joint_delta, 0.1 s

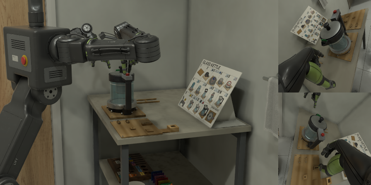R joints 97 67 -83 136 79 -68 41, 379 -165 270, -1 1 -100, 84 54 0, 27, tips 15 26 124, 23 68 125, 6 68 125, -10 40 66, -22 39 59. L joints 63 41 -39 76 87 -89 -44, 555 249 220, -1 2 -100, -37 93 2, 60, tips 17 3 124, 14 -100 125, 6 -44 74, -10 -40 66, -21 -39 60. Torso joints 454. Base. Camera -841 -1546 623, 67 71 -24, 73 -69 0

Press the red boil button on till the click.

R500500500500500500500501t500500500i500501500m500500500r500500499l501500499 L500500500500500500500509t498508499i501494498m500500500r500500500l500500500 B500500500
